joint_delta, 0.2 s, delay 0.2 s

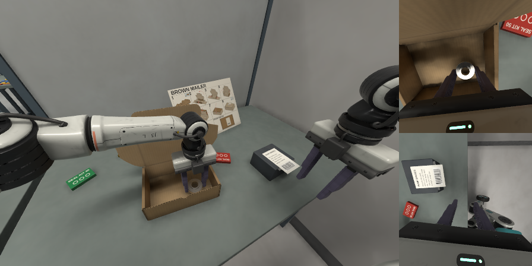R joints 130 96 -106 134 -76 109 -48, 268 -379 951, 0 0 -100, -100 0 0, 50. L joints 97 -5 -104 76 -79 78 -99, 429 -90 832, -1 0 -100, 4 -100 0, 56. Torso joints 292. Base. Camera 154 -25 1277, 77 -23 -59, -28 -96 0

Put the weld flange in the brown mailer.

R500501500500500500500500 L494496481499499479501520 B500500500
